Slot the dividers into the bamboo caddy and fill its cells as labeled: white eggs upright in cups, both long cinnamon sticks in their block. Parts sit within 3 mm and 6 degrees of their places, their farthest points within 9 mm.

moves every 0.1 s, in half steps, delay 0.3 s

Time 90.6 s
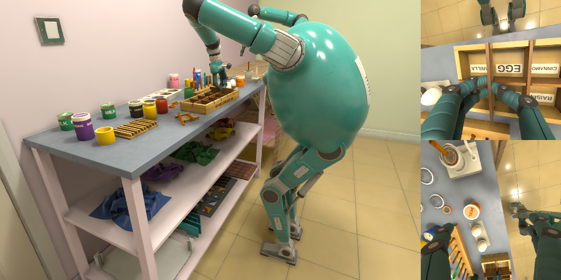C524 R564531635500600500579500438126t500425646i512574647m488574647e636490647 L512566564518597514441522422000t500507644i512489645m488492646e487478489

L500498500
L500494500
hold
hold
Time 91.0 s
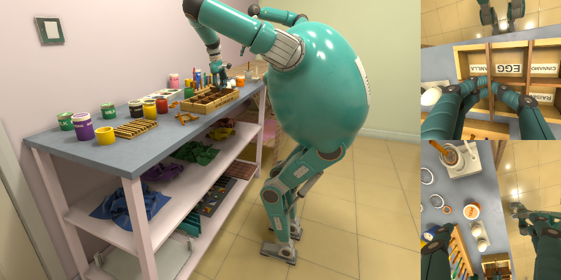C524 R563531635500600500579500438126t500425646i512574647m488574647e636490647 L512566563518597514441522422000t500507644i512489645m488492646e488478489

hold
hold
hold
L498496500
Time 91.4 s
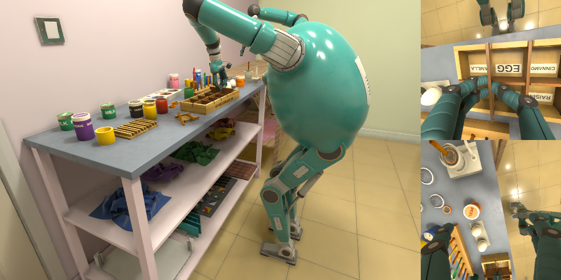C524 R563531635500600500579500438126t500425646i512574647m488574647e636490647 L512565563518597514441522422000t500508645i512489645m488492646e488478489

hold
L500496500
hold
hold
L500500500496500501500
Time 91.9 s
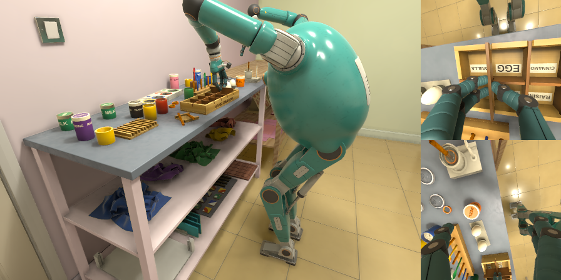C524 R563531635500600500579500438126t500425646i512574647m488574647e636490647 L512565563518597514441522422000t500508645i512489645m488493646e488478489

L502500500493500505500
L502500500493500507500
L502500502493502507500
L502500502491502507500
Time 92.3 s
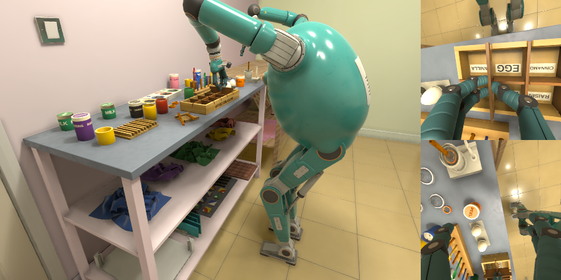C524 R563531635500600500579500438126t500425646i512574647m488574647e636490647 L512565563517598513441521422000t500508645i512490645m488493646e488477490

L502500500493502505500
L502500500496500503500
hold
hold
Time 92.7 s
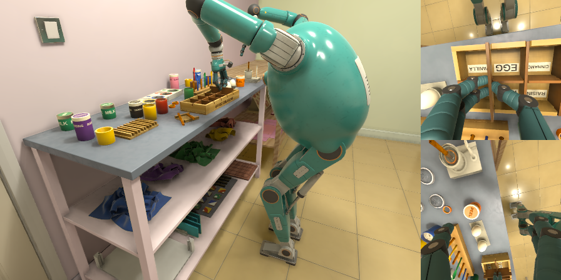C524 R563531635500600500579500438126t500425646i512574647m488574647e636490647 L512565564512599506439512422000t500508645i512490645m488493646e490476494

hold
hold
L500502500
hold
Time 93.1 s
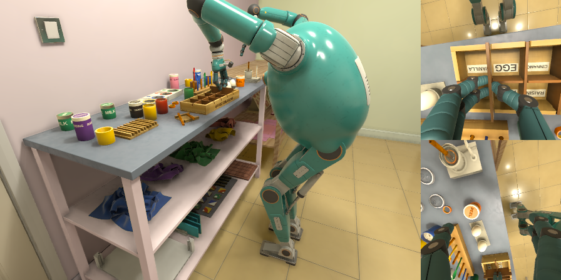C524 R563531635500600500579500438126t500425646i512574647m488574647e636490647 L513565564511599505439511421000t500508645i512490645m488493646e491475495

L500502498
hold
hold
hold
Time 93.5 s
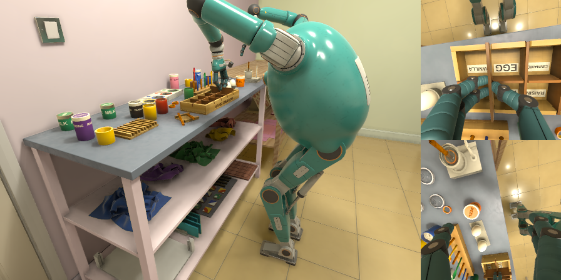C524 R563531635500600500579500438126t500425646i512574647m488574647e636490647 L513565564511599505439511421000t500508645i512490645m488493646e491475495

L500504500
L500506498
L500506498
L500508500
L500510500
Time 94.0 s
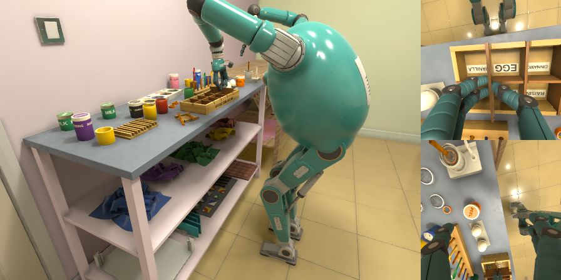C524 R563531635500600500579500438126t500425646i512574647m488574647e636490647 L513565564511599505439511421000t500508645i512490645m488493646e491475495

hold
L500508498
hold
hold
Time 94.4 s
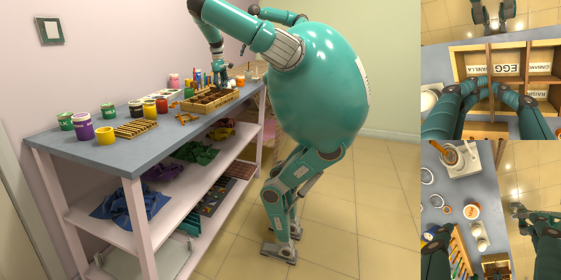C524 R564531635500600500579500438126t500425646i512574647m488574647e636490647 L513566564511599505439511421000t500508645i512490645m488493646e491476496

L502504500
L502500500
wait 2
L502502498
L502504498
L502506500
L502508500
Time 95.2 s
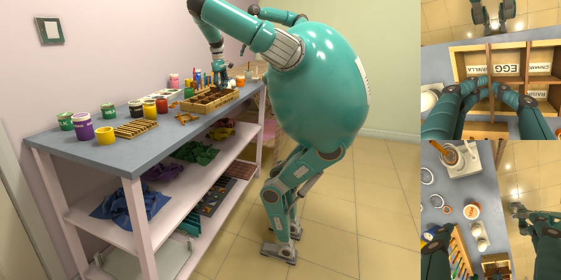C524 R563531635500600500579500438126t500425646i512574647m488574647e636490647 L513566564511599505439510421000t500508645i512490645m488493646e491475496

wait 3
L502506500t500491496i500506497m500509496
L502502500t500499500i500501500m500501500
Lt500502500i500499500m500499500
Lt500503500i500498500m500497500
Lt500503500i500497500m500497500
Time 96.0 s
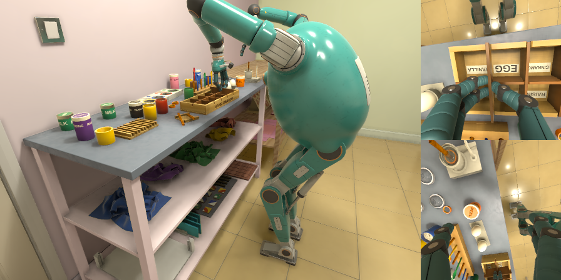C524 R563531635500600500579500438126t500425646i512574647m488574647e636490647 L513566564510599505439510421000t500508645i512489645m488493646e491475496

Lt500503500
hold
Lt500503501i500502500
Lt500504501i500503500
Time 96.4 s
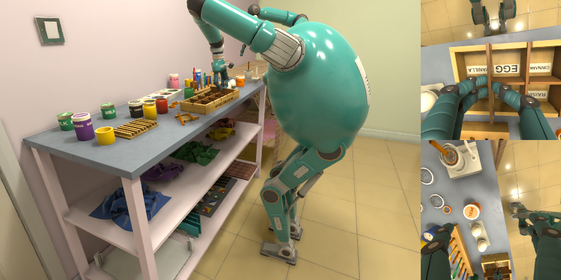C524 R563531635500600500579500438126t500425646i512574647m488574647e636490647 L513566564511599505439510421005t500510644i512487646m488489646e491475496

hold
Lt500504501
L498498500
L496494499
Lt500503501i500501499
Lt500501500m500499499
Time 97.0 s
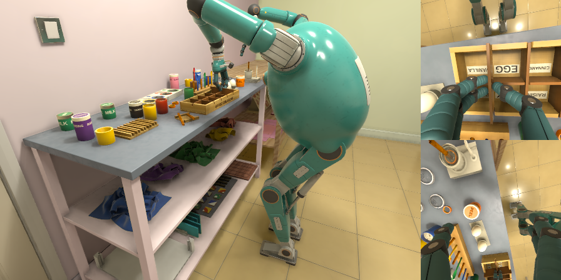C524 R563531635500600500579500438126t500425646i512574647m488574647e636490647 L513566564511599505439510421006t500511644i512488646m488488647e491476496

hold
Lt500499500m500499500
hold
hold
L502498500501500510500
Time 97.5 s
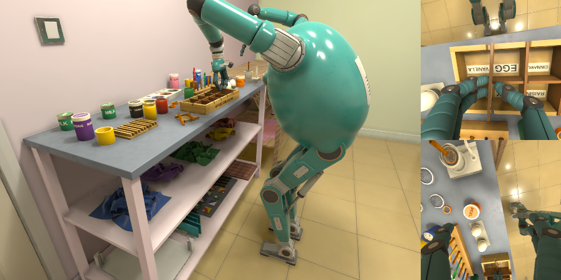C524 R563531635500600500579500438126t500425646i512574647m488574647e636490647 L513565564511599505439510421009t500514645i512489645m488488646e491475495

L504498501500498518500
Li500499501
L502500500499500504500t500501500i500498501m500499500
hold
hold
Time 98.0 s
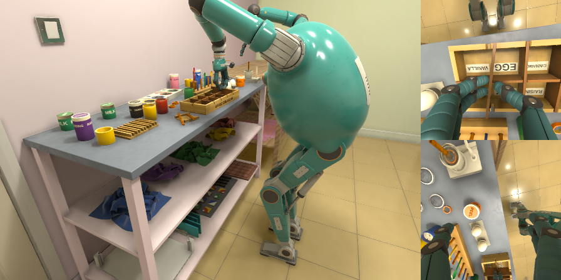C524 R563531635500600500579500438126t500425646i512574647m488574647e636490647 L513565564504600505439506421009t500514645i512489645m488487646e493472497

Lt500497501i500503501m500504501
hold
Lt500496500i500504500m500505500
Lt500495500i500505500m500507499
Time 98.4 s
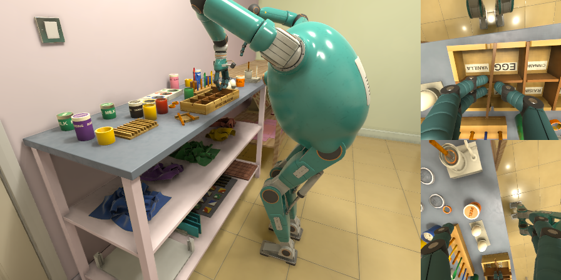C524 R563531635500600500579500438126t500425646i512574647m488574647e636490647 L513565564502600505439505421010t500514645i512487646m488486646e494472498

Lt500494500i500505500
Lt500499499i500501499m500502499
Lt500490495i500507496m500508496
Lt500481489i500514492m500515492
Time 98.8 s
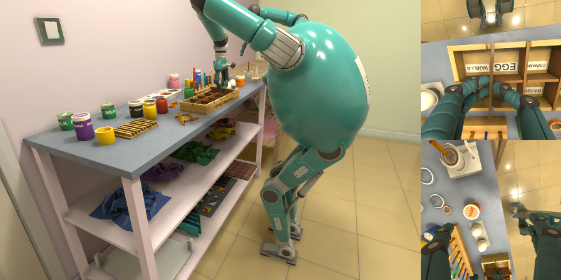C524 R563531635500600500579500438126t500425646i512574647m488574647e636490647 L513565564502600505439505421003t500511646i512490647m488491647e494472498

Lt500476485i500519490m500519490
Lt500477486i500518491
L500498502500498500500i500518491
L500498502500494500500m500519491
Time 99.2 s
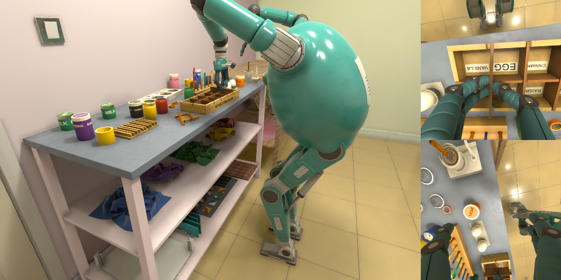C524 R563531635500600500579500438126t500425646i512574647m488574647e636490647 L513565564502600505439505421000t500509645i512492646m488493646e494472498

L502496502500492500500
L502496500500492500500
L500498500500492500500
L500498500500494500500
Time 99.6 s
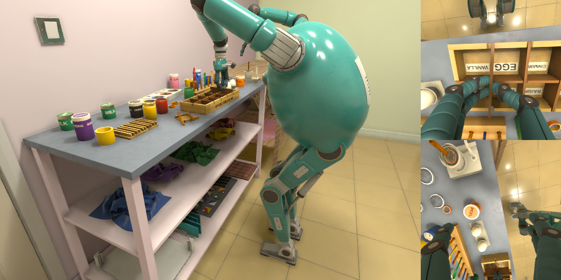C524 R563531635500600500579500438126t500425646i512574647m488574647e636490647 L513565564502600505441505419000t500508645i512492646m488492646e494472498

L500498502500496500500
hold
L502500500
hold
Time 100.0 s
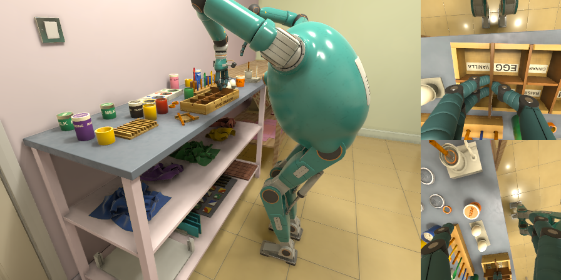C524 R563531635500600500579500438126t500425646i512574647m488574647e636490647 L513565564502600505445505416000t500508644i512492646m488493646e495471498

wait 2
L500500500
L500502500
L500504500502500502500
L500506498
L500506498
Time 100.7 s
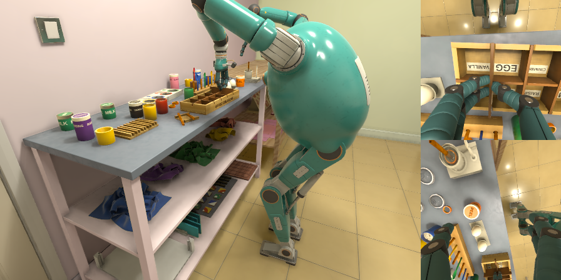C524 R563531635500600500579500438126t500425646i512574647m488574647e636490647 L513565564502600505446505416000t500508644i512492646m488493647e495471498

L500508500
hold
hold
hold
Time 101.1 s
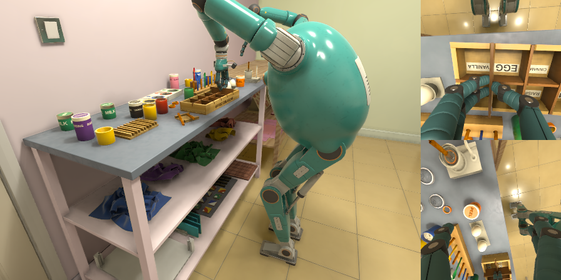C524 R564531635500600500579500438126t500425646i512574647m488574647e636490647 L513565564501600506446505416000t500508644i512492646m488492647e495471498

Lt500479488m500520490
L498504498500498500500
L498506498
L498508498
L498508498
hold
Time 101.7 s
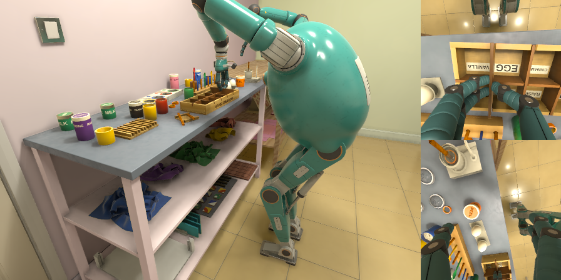C524 R563531635500600500579500438126t500425646i512574647m488574647e636490647 L513566564501600506446505416000t500508644i512492646m488492647e495471498

L498506498
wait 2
L500504500t500489495i500510496m500511495
L500502500t500501500i500501500m500501500
L500492500t500501500i500499500m500499500
L500482498498500500500t500502500i500497500m500497500
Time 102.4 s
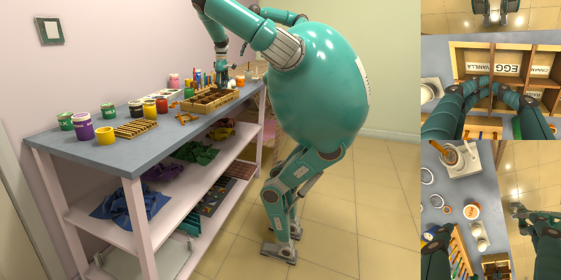C524 R564531635500600500579500438126t500425646i512574647m488574647e636490647 L513566564501600506446506416000t500508644i512492646m488492647e495471498

L498476498496498501500t500502499i500496499m500496499
L497476496492498503500
L493484491490500503500t500503500i500497500m500496500
L492494487492500501500t500503501i500498501
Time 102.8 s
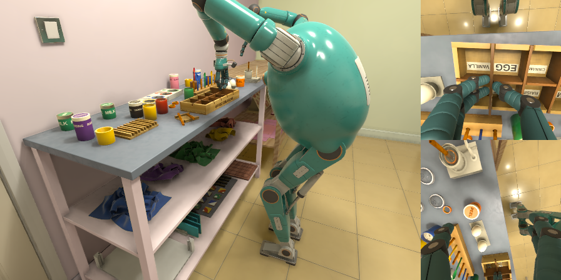C524 R563531635500600500579500438126t500425646i512574647m488574647e636490647 L513564564501600505447504416003t500511645i512490646m488490647e495470498

L493508491
L497520496t500502501
L500524500
L504522502
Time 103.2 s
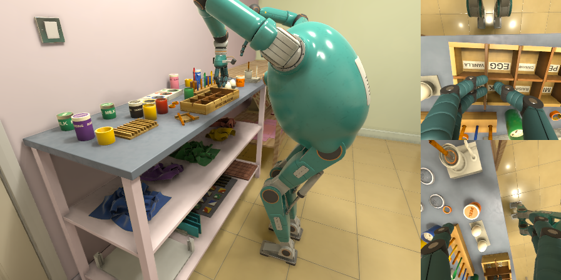C524 R563531635500600500579500438126t500425646i512574647m488574647e636490647 L512561562499600499447499415010t500514645i512486646m488486646e496469498

L502522502i500499501
L502520502i500498501m500498501
L502514502m500497501
Li500497501
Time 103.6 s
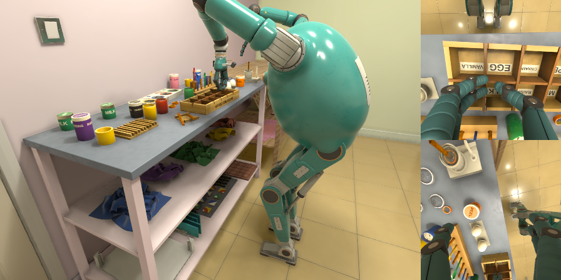C524 R563531635500600500579500438126t500425646i512574647m488574647e636490647 L512565562499600499447499415010t500515645i512488646m488488646e496470499

Li500496501m500497501
hold
L500506500t500505501i500491502m500492502
L500492500500500500500t500515500i500480501m500481501
L494476497t500527499i500469500m500470500
L477466487500504500500t500528499i500470499m500471499
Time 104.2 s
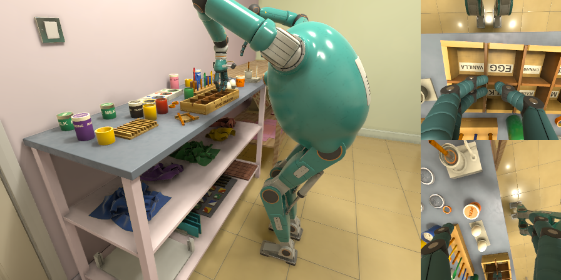C524 R563531635500600500579500438126t500425646i512574647m488574647e636490647 L512566562499600499447498415011t500515645i512487646m488487646e496471500

L455464472500510500500t500518500i500483499m500482499
L435470457500514500500i500494500m500493500
L420478447500516500500
L412484444500516500500e479508429
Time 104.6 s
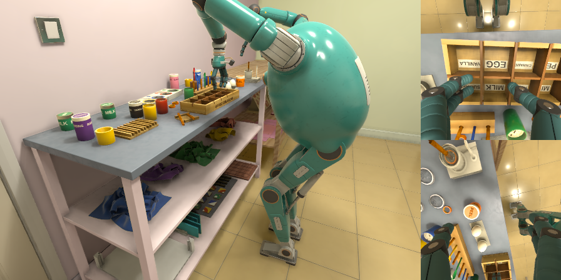C524 R564531635500600500579500438126t500425646i512574647m488574647e636490647 L508561560499600499445498416067t500542645i512457647m488458647e495470497

L412488444500518500500e482510433
L414492445500520500500e484516435
L413496442498520500500e485520442
L411496442498520500500e487522446
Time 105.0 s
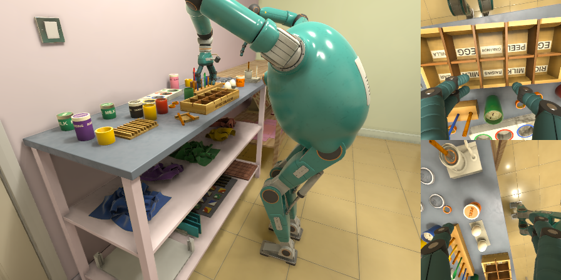C524 R563531635500600500579500438126t500425646i512574647m488574647e636490647 L491556549499600499435499424074t500546646i512455647m488455647e490470482

L412494444500520500500e490520450
L414498445500520500500e493520457
L412496444500520500500
L412496444500520500500
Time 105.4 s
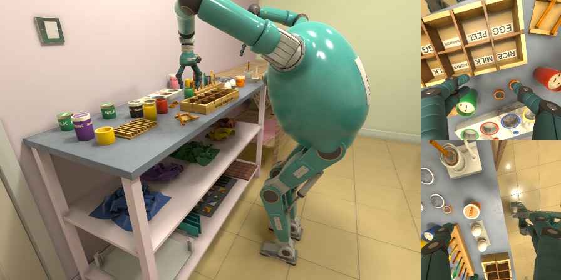C524 R563530635500600500579500438126t500425646i512574647m488574647e636489647 L471555536499600499424499435074t500546646i512455647m488455647e487474468

L412496444500522502500
L412498444500520502500
L412498444500520500500
L410500444500520500500
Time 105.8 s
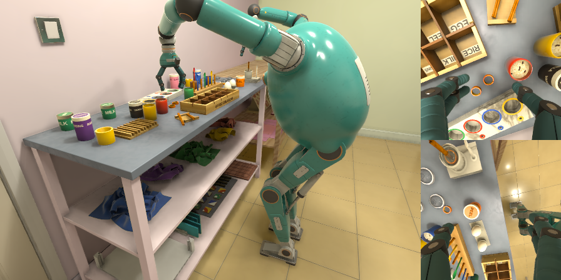C524 R563531635500600500579500438126t500425646i512574647m488574647e636490647 L452554524500600500415500447074t500546646i512455647m488455647e485479460

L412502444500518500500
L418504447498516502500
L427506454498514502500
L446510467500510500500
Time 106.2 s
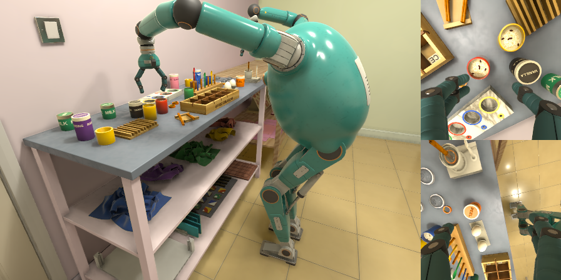C524 R563531635500600500579500438126t500425646i512574647m488574647e636490647 L432554511500600501408500460074t500546646i512455647m488455647e483485457

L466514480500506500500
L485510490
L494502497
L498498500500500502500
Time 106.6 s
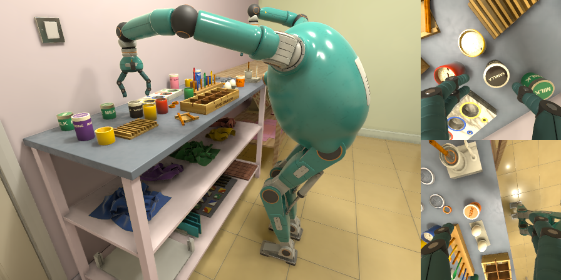C524 R563531635500600500579500438126t500425646i512574647m488574647e636490647 L418556502501600500405501468074t500546646i512455647m488455647e480491461

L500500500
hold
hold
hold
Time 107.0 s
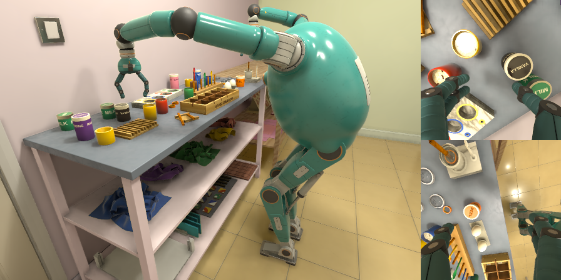C524 R563531635500600500579500438126t500425646i512574647m488574647e636490647 L417556501500600500405500469074t500546646i512455647m488455647e480493462

L495498493504500501500
L486496484510500503500
L479494475517500506500e506496467
L474494470523500507500
L472496468527500508500
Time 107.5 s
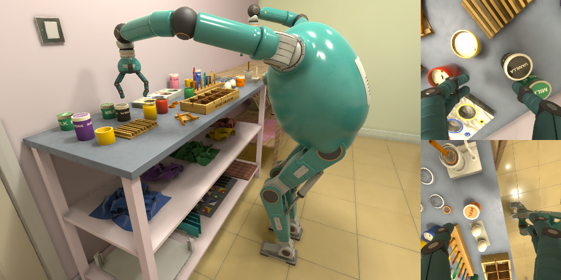C524 R563531635500600500579500438126t500425646i512574647m488574647e636490647 L416556501500600501405500469074t500546646i512455647m488455647e480493461

L472502466527500508500
L476502471523500507500
L481504477517500506500
L486508486511500506500
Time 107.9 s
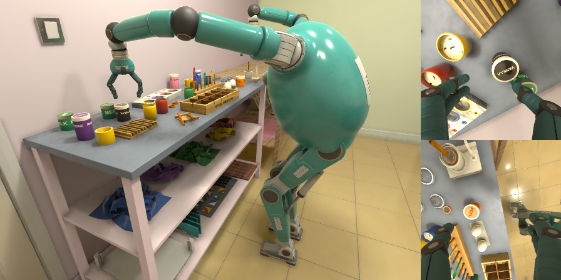C524 R563531635500600500579500438126t500425646i512574647m488574647e636489647 L412555496495599515405500469074t500546646i512455647m488455647e481493453

L491512491508500503500
hold
L498502498502500500500
L500500500
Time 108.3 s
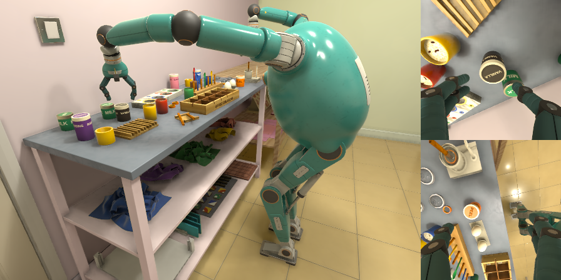C524 R563531635500600500579500438126t500425646i512574647m488574647e636489647 L407556490490595530405500469074t500546646i512455647m488455647e482497447

hold
hold
hold
L500510500t500495500i500505500m500505500
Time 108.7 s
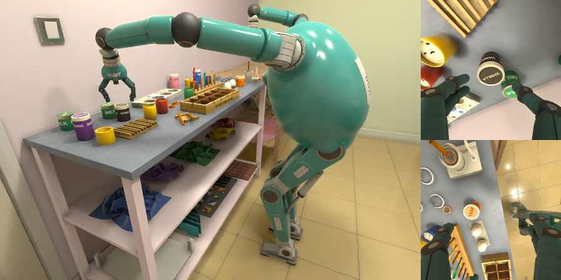C524 R563531635500600500579500438126t500425646i512574647m488574647e636489647 L406557490490594533405500469074t500546646i512455647m488455647e482497446

L500520500
L500528500t500495500i500505500
L500530500t500495500i500505500m500505500
L500528500t500495500i500505500m500505500
L500520500t500495500i500505500m500505500
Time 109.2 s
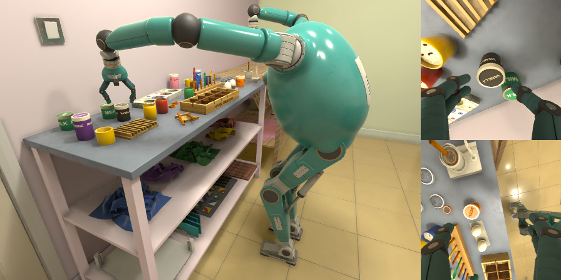C524 R563531635500600500579500438126t500425646i512574647m488574647e636489647 L406559490490594533405500469068t500543646i512458647m488458647e482498446

Lt500495500i500505500m500505500
Lt500495500i500505500m500505500
Lt500495500i500505500m500505500
Lt500499500i500505500m500505500
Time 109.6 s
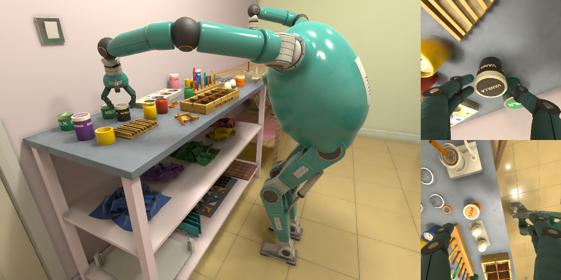C524 R563531635500600500579500438126t500425646i512574647m488574647e636489647 L406565489490594533405500469057t500538646i512463647m488463647e481501446

Lt500497499i500502499m500502499
L500502500t500490498i500507499m500507499
L500498500t500483496i500511498m500510498
L502482502t500482495i500512497m500512497
L504464502t500482495i500514497m500513497
L515448510t500483496m500514497
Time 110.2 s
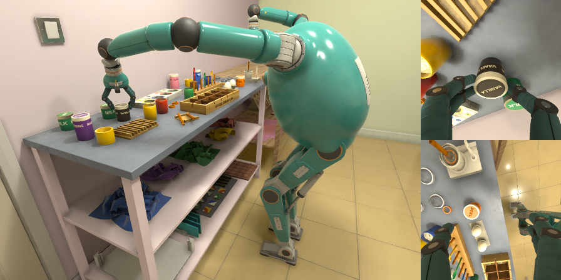C524 R563531635500600500579500438126t500425646i512574647m488574647e636489647 L406565490489594533405500469050t500534645i512467647m488467647e481501446

L530440518500502500500
L548444530
L563452540
L574462548500502500500
